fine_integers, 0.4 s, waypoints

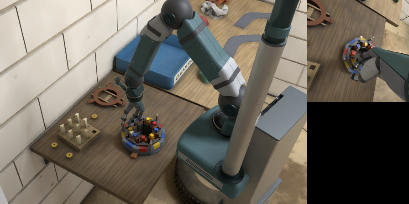R 452 120 132, 9 58 -81, -21 -79 -58, 25, tips 15 27 124, 24 67 126, 6 67 125. Base. Camera -300 812 1214, 48 -55 -68, -72 -70 5
45250,11976,13169,-24994,3017,-337,2536,1479,2682,12447,2408,6706,12556,639,6730,12505,0,0,0

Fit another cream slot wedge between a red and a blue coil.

54240,20435,13551,-25031,-347,264,2533,1479,2734,12414,2381,6782,12522,642,6750,12505,-9,0,6
